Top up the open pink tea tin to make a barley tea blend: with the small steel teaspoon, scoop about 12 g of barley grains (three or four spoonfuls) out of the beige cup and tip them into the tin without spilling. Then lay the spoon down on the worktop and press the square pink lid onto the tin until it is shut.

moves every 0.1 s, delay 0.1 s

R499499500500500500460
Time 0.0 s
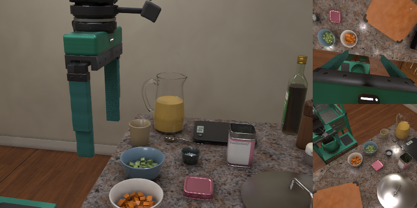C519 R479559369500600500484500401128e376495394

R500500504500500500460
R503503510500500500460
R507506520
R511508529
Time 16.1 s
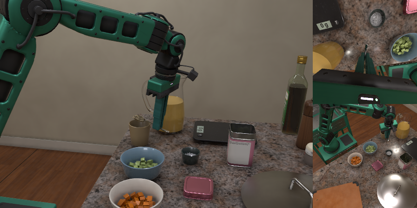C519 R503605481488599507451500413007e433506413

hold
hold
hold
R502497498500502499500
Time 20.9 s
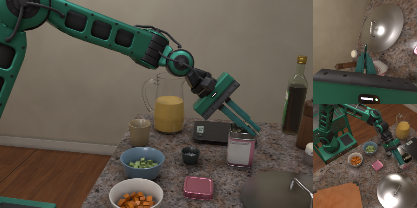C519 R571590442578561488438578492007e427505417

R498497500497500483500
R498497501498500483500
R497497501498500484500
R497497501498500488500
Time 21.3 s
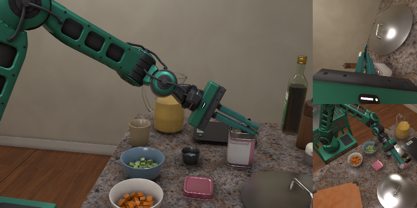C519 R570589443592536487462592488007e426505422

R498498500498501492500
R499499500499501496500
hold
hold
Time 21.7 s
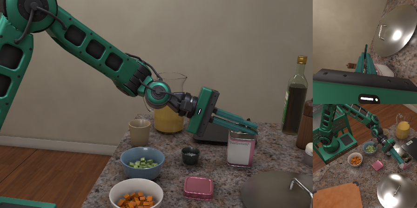C519 R570588443594529486469594487007e427507424

hold
hold
R498498501
R495493502499499500500
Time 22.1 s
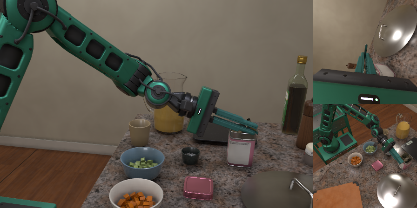C519 R570588443594530486469594487007e427507424

R491488504497498501500
R484482507494497503500
R478479510491496505500
R474481512489495507500
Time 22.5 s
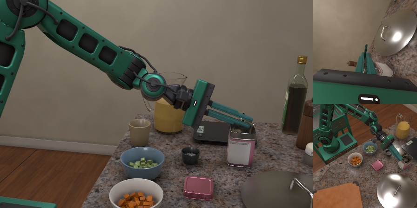C519 R566583445594531487466592479007e423504422

R473487514487495508500
R473490515486494508500
R474492516486494508500
R474492516485494508500
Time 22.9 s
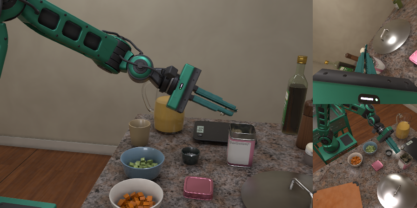C519 R555578450591540488459582459007e414500417

R473494518485493508500
R473496516486494508500
R472497518486494508500
R470498519486494508500
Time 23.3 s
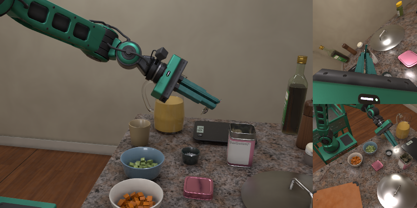C519 R541576459586549487455562435007e407499415

R471500519486494508500
R470502520486494508500
R468504521486494508500
R467506521486494508500
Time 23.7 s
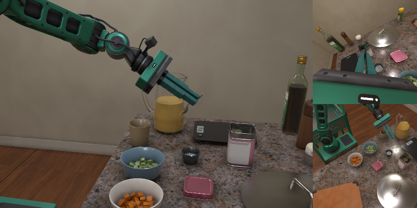C519 R530576466582555485456544422007e405499417

R467508522485494508500
R466510523485494508500e503508525
R465511523486494508500
R467511521487495508500
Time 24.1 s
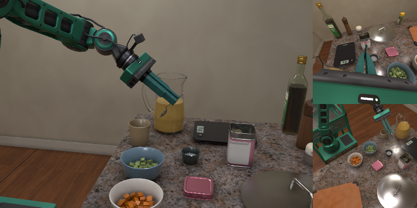C519 R514581477576561479461518410007e403501425

R470510520488495507500
R477508515490496505500
R484505510494498503500
R492502505497499502500
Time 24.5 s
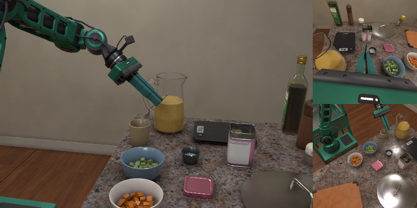C519 R505584483573564475466502406007e403503431

hold
hold
hold
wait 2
R498505501499500498500
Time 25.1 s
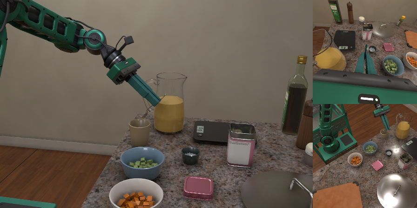C519 R504585484572564474466500406007e403503433

R498512501498500495500
R498517501498500493500
R497519501498500493500
R496519502498500495500
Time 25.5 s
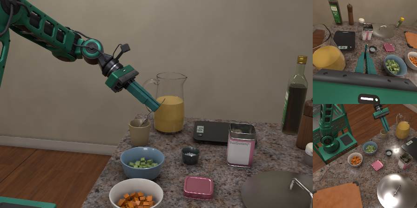C519 R503591484577558473466501406007e403505436

R496516502
R495514502
R495512501500500501500
R494511502501500503500
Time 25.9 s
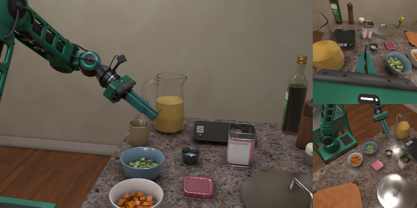C519 R502598485578556472466500406007e404507441

R493510503501500504500
R492507503501500504500
R492503503501500503500
R495500502502500504500
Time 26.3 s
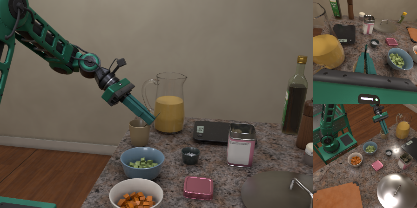C519 R499602485575560473466500406007e404507441

R498500501503500507500
R501500499504500510500
R503501499504500512500
R504501499504500513500
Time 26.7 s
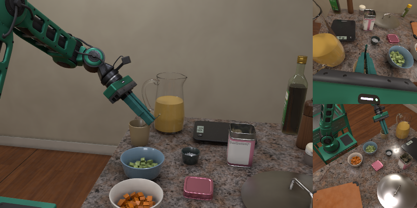C519 R499602485568569476466500406007e405505437

R504500499505500513500
R504500498506500513500
R504501498506500514500
R504500498505499514500
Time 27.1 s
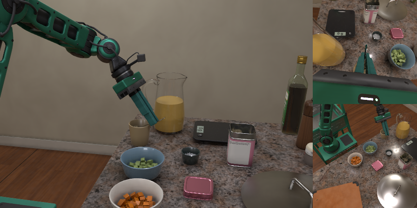C519 R502603485553583481466500406007e408503430

R504500499505499513500
R504500499505500513500
R504500498505500513500
R503501499506500515500
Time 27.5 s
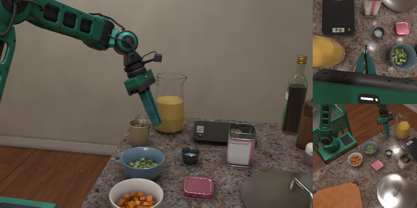C519 R504604484535593487466500406007e413503426

R502501499506500516500
R501502500506500517500
R499501501507500517500
R499501500507500517500
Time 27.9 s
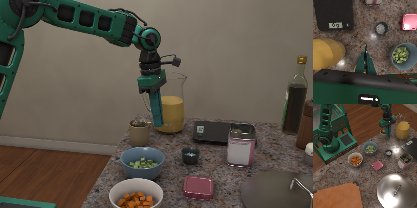C519 R505604484512599495466500406007e421504422

R498501500506500517500
R498502501505500514500
R498501501504500510500
R498500501503500505500
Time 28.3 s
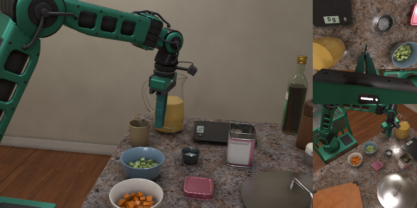C519 R504605484490599503466499406007e433507417

R498499501
hold
hold
hold
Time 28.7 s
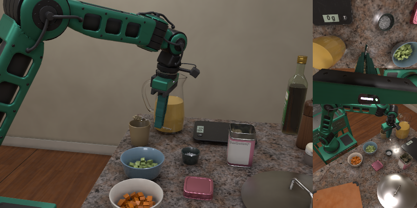C519 R504605484487599505466500406007e436508415

hold
R502498498500502500500
R507496495500504500500
R512493491500506500500
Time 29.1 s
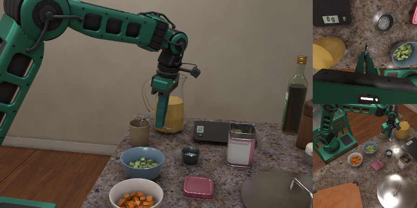C519 R506604483487599505464500407007e437508414

R515491489499508500500
R520488486499511499500
R525487482499513499500
R528486480500515499500
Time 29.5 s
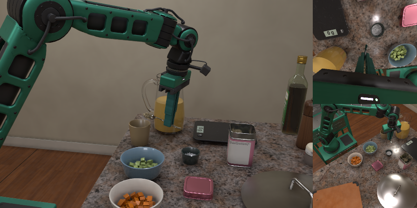C519 R515600476489599506449500414007e439509413

R530487479500516499500
R530488479499516499500
R530490480499516499500
R529491480499516499500
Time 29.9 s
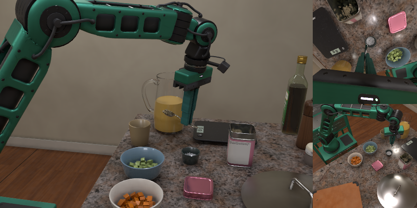C519 R529595467492599508430500428007e444511411

R529492479499516499500
R528494481499515499500
R527496481499516499500
R527496481499516499500
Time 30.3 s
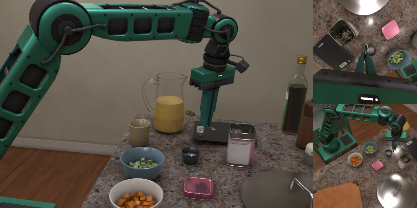C519 R540593460494599508417500445007e449514411

R527497482499516499500
R527497483498516499500
R527498483498516499500
R526499484498516499500
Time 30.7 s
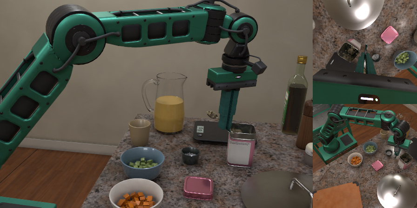C519 R553592452497600508406499467007e455519412

R525499484497516499500
R522500487497514499500
R519500488498512499500
R515500491499509499500
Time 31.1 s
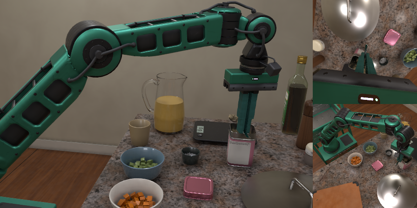C519 R565592445499600504400500491007e465529417

R509500494499507499500
R503500497
hold
hold
